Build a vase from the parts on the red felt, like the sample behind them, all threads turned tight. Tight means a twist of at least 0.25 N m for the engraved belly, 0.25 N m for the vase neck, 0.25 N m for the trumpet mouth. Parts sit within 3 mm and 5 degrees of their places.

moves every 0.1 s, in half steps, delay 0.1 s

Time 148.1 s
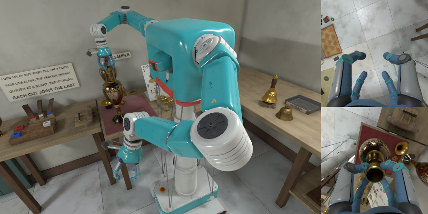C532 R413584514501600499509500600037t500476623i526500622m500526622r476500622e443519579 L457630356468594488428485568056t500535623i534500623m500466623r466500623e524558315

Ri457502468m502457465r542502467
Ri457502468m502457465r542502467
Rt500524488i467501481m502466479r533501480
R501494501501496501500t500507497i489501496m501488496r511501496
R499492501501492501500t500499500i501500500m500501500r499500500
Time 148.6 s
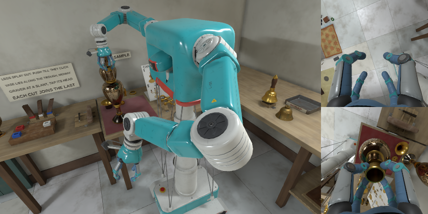C532 R413584514501600500509500600037t500475623i526500622m500526622r475500622e443519579 L457630356468594488428485568056t500535623i534500623m500466623r466500623e524558315

R499494501501486501500t500498500i502500500m500502500r498500500
R500494500500480500500t500497500i503500500m500503500r498500500
R501496501500460500500t500496500i504500500m500503500r497500500
R501498501500438500500t500495500i504500500m500505500r496500500
R501498501500414500500m500503500r496500500
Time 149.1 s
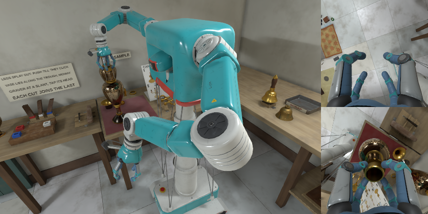C532 R413584514500600500484500599046t500470623i530500623m500530623r471500623e443519579 L457630356468594488428485568056t500535623i534500623m500466623r466500623e524558315

R501498501500396500500
R501498501503390500500
R503498500503388500500
R503500500501386499500
R501500501500388500500
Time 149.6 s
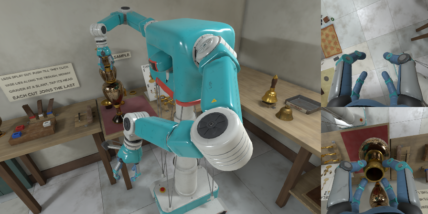C532 R413584515500600501409500542052t500467623i532500623m500532623r467500623e443519580 L457630356468594488428485568056t500535623i534500623m500466623r466500623e524558315

R501498501500388500500e501496499
R503498500500386500500
R501498499500388500500
R501498501501388499500
R500498503503388500500
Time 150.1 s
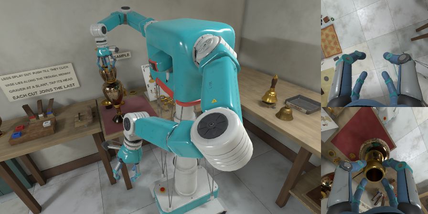C532 R413584514500600500418500443052t500467623i532500623m500532623r467500623e443519580 L457630356468594488428485568056t500535623i534500623m500466623r466500623e524558315

R501498501501386501500
R503498500500386500500
R503498500500388500500
R501498501500388500500e500496497
R501498501503386500500
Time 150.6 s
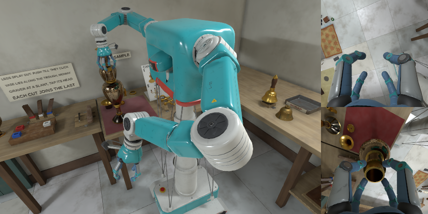C532 R413584515500600500509500400052t500467623i532500623m500532623r467500623e443520580 L457630356468594488428485568056t500535623i534500623m500466623r466500623e524558315

R500498500501388501500
R501498501500386500500
R501498501500388500500
R501498501503388500500
R503498500503388500500
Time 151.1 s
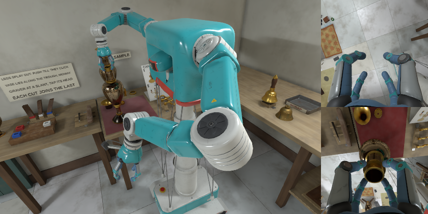C532 R413584515500600500591500458052t500467623i532500623m500532623r467500623e443520580 L457630356468594488428485568056t500535623i534500623m500466623r466500623e524558315

R501496499500388500500
R501498501500386500500e501496499
R501498501500386500500
R501496499500388500500
R501498501500398500500
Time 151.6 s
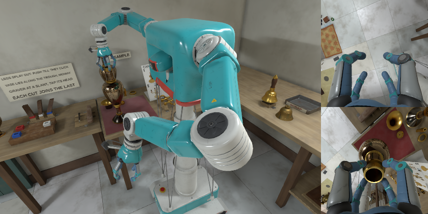C532 R413584515500600500582500558052t500467623i532500623m500532623r467500623e443520580 L457630356468594488428485568056t500535623i534500623m500466623r466500623e524558315

R501498501500438500500
hold
hold
Rt500501500r501500500
R501500499500508500500t500505500i496500500m500496500r505500500
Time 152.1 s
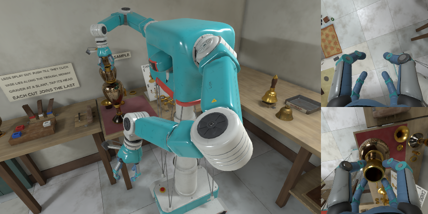C532 R413584515500600500555500584052t500467623i532500623m500532623r467500623e443521580 L457630356468594488428485568056t500535623i534500623m500466623r466500623e524558315

R500500497500518500500
R501500499500538500500t500505500i496500500m500496500r505500500
R500498500500558500500t500501500i499500500m500498500r501500500
R501498501500582500500t500507498i491500498m500491498r510500497
R501498501499602501500t500514494i480500492m500481492r520500491
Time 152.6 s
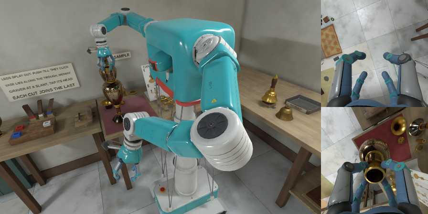C532 R413585514500600500580500560043t500472623i529500623m500528623r472500623e442521580 L457630356468594488428485568056t500535623i534500623m500466623r466500623e524558315

R501498501499612501500t500519492i474500488m500474488r527500487
R501496501500614500500t500516493i477500490m500478490r523500489e500492497
R501496501500614500500t500515494i479500491m500480492r521500491
R501496501499614501500t500514494i481500492m500482492r520500491
R503496500499614501500t500513495i482500493m500483493r518500492
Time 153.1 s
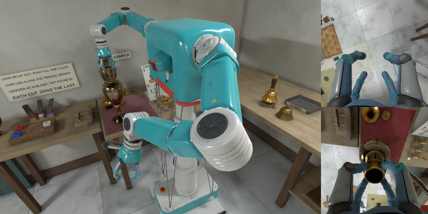C532 R413585514500600500593500462038t500474622i526500622m500526622r474500622e443520580 L457630356468594488428485568056t500535623i534500623m500466623r466500623e524558315

R503496500500614500500t500512495i483500493r518500493
R503496500499614499500m500484494r517500493
R503496500497614500500i484500493
R503496500499614501500i484500494m500485494
R503496500500614500500t500511496
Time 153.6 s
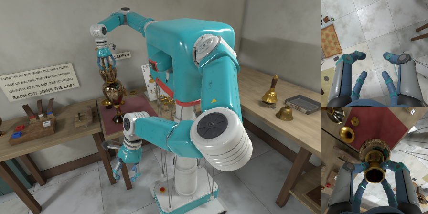C532 R413585514500600500512500401039t500474622i526500622m500526622r474500622e443521580 L457630356468594488428485568056t500535623i534500623m500466623r466500623e524558315

R503496500500612500500r516500494e500492497
R503496500499614501500
R503496500499614501500
R501496501497614500500i485500495
R501496499497612500500m500486495
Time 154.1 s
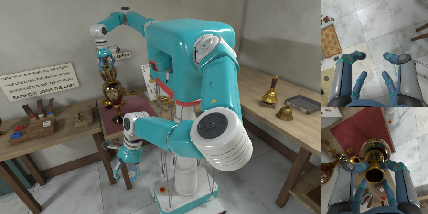C532 R413585515500600500420500440039t500474623i526500622m500526622r474500623e443520579 L457630356468594488428485568056t500535623i534500623m500466623r466500623e524558315

R501496499499614501500t500510496i486500495r515500494
R501496499500614500500
R501496499500614500500m500487495r514500494
R500496500499616501500
R501496501499612501500e503492500
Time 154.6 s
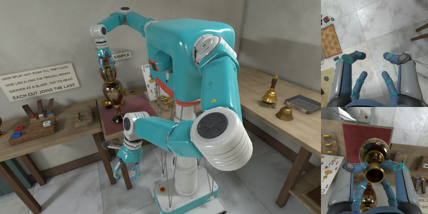C532 R413585514500600500408500540039t500474623i526500623m500526622r474500623e442520579 L457630356468594488428485568056t500535623i534500623m500466623r466500623e524558315

R501496501499614501500
R500496500500612500500
R500496500500614500500
R501496501499606501500
R501496501499566501500
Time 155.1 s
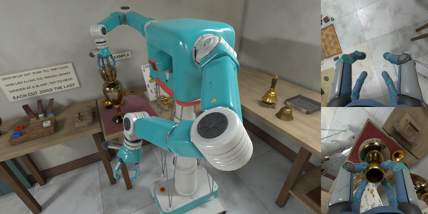C532 R413585514500600500488500599039t500474623i526500623m500526622r474500622e442519579 L457630356468594488428485568056t500535623i534500623m500466623r466500623e524558315

R501496501500526500500
hold
hold
R501496501500494500500t500508497i489500496m500490496r511500496
R501496501500484500500t500503499i496500499m500496499r504500499
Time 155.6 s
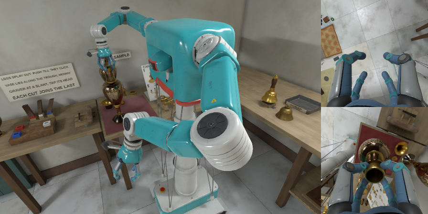C532 R413585514500600500508500600039t500474623i526500623m500526622r474500622e443519580 L457630356468594488428485568056t500535623i534500623m500466623r466500623e524558315

R501496501500464500500t500499500i501500500m500501500r499500500
R501496501500442500500t500498500i502500500m500502500r498500500
R500496500500416500500t500497500i503500500m500503500r497500500
R501498499500398500500t500497500i503500500m500504500r497500500
R503498500501388501500i503500500m500502500e500496497
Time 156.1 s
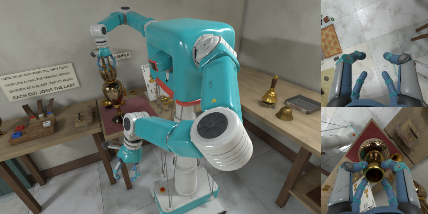C532 R413585514500600500457500590045t500471623i529500623m500529623r471500623e443520580 L457630356468594488428485568056t500535623i534500623m500466623r466500623e524558315

R503498500501386501500t500498500m500502500r498500500
R501496501500386500500t500498500i502500500r498500500
R501498501501386499500m500502500
R501498501501386499500
R500496500500384500500r499500500
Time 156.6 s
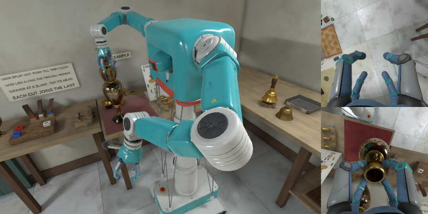C532 R413585514500600500400500507051t500468623i532500623m500532623r468500623e443520580 L457630356468594488428485568056t500535623i534500623m500466623r466500623e524558315

R500496500501386501500
R503498500501386501500
R503498500501384499500
R501496501501384499500e500496500
R501496501500386500500
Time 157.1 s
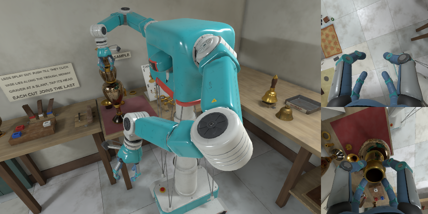C532 R413585514501600500445500416052t500468623i532500623m500533623r468500623e442521580 L457630356468594488428485568056t500535623i534500623m500466623r466500623e524558315

R503496500501388501500
R503498500501386501500
R500498500500386500500
R500498500500386500500
R501498501503386500500
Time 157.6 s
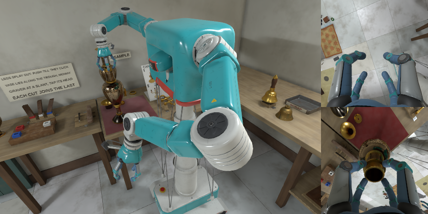C532 R413585514500600500546500411052t500468623i532500623m500533623r468500623e443520580 L457630356468594488428485568056t500535623i534500623m500466623r466500623e524558315

R501496501503386500500e499496499
R501496501500386500500
R500496500500386500500
R503498500500386500500
R503498500500386500500
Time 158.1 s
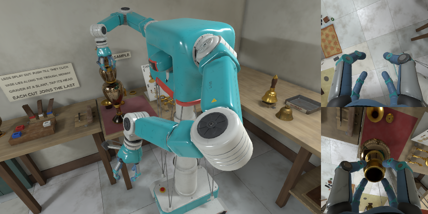C532 R413584514500600500600500496052t500468623i532500623m500533623r468500623e442520580 L457630356468594488428485568056t500535623i534500623m500466623r466500623e524558315

R501498501501386501500
R501498501501388501500
R500498500500394500500
R500498500500432500500
hold
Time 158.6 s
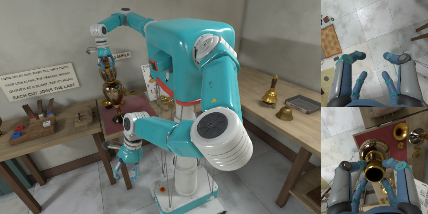C532 R413585514500600500557500582052t500468623i532500623m500533623r468500623e443521580 L457630356468594488428485568056t500535623i534500623m500466623r466500623e524558315

hold
hold
R503498500500508500500t500505500i495500500m500496500r505500500
R500500500500518500500
R500500500500538500500e498494496
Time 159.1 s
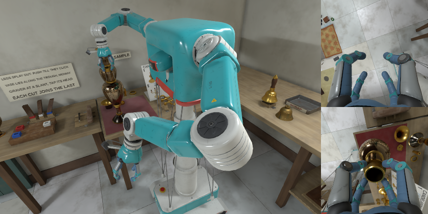C532 R413585514500600500557500582048t500470623i530500623m500531623r469500623e443522580 L457630356468594488428485568056t500535623i534500623m500466623r466500623e524558315

R501498501500560500500t500503500i497500500m500496500r503500500
R503496500500584500500t500506498i491500497m500492498r509500497
R503498500500602500500t500514495i480500492m500480493r520500492
R500498500499610501500t500520491i472500486m500473487r527500486
R501498501499612501500t500517492i475500488m500476489r524500489
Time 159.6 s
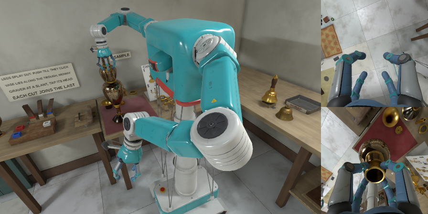C532 R413585514500600501597500525039t500474622i526500622m500526622r474500622e442521580 L457630356468594488428485568056t500535623i534500623m500466623r466500623e524558315

R501498501497614500500t500514494i478500490m500480491r520500491
R501496499499614499500t500512495i481500492m500483493r518500493
R501496499500614500500t500511496i483500493m500484494r516500494
R501498499499614501500t500510496i484500494m500485494r515500494e500492497
R501498499499614501500i485500494m500486495r514500495
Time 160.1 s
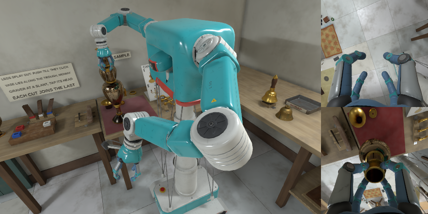C532 R413585514500600501569500428039t500474623i526500622m500526622r474500622e442521580 L457630356468594488428485568056t500535623i534500623m500466623r466500623e524558315

R501498499499612501500t500509496m500487495r513500495
R501498499499614499500
R501498499499614499500i486500495
R501498499499612501500t500511496i484500494m500486494r515500494
R501498499499614501500t500512495i482500492m500484493r517500493
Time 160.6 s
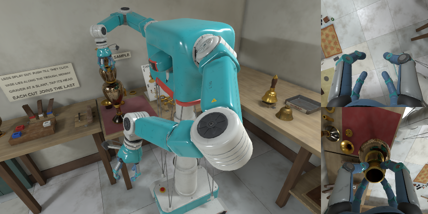C532 R413585514501600500472500404039t500474622i526500622m500526622r474500622e442520579 L457630356468594488428485568056t500535623i534500623m500466623r466500623e524558315

R501498499499614501500
R501498499500614500500
R500496500497612500500t500513495m500483493r518499493e503494500
R500496500497612500500i481499492m500482493r519499492
R501496499499614501500i481499492r519499492
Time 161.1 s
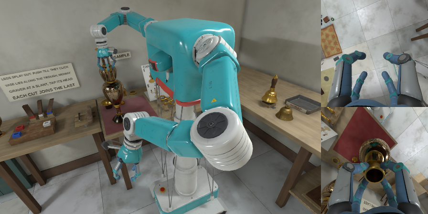C532 R413585515500600500403500477039t500474622i526500622m500526622r474500622e443520580 L457630356468594488428485568056t500535623i534500623m500466623r466500623e524558315

R500498500500614500500i481499492r519499492
R500498500500614500500i481499492r518499492
R500496500499614501500i482499492r518499492
R500498500499614501500
R500498500499612501500e500494497
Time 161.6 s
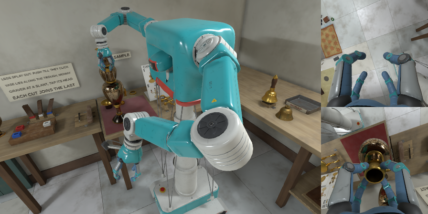C532 R413585514500600500432500574039t500474622i526500622m500526622r474500622e443520580 L457630356468594488428485568056t500535623i534500623m500466623r466500623e524558315

R500496500500612500500t500512495i482499493m500483493r517499493
R500496500499606501500
R500496500499566501500
R500496500500526500500
hold
